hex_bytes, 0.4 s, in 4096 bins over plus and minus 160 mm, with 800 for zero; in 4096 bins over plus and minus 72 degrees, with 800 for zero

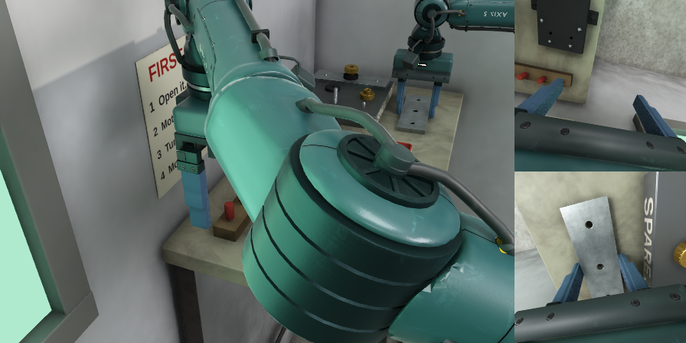R 321 453 951, 0 100 0, -93 0 36, 55. L -46 318 473, 0 100 0, -41 0 -91, 110. Base. Camera 1317, -2 53 85, 100 3 0

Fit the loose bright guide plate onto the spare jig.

80D82E5C78087FE86197D800800800800800800000800800800
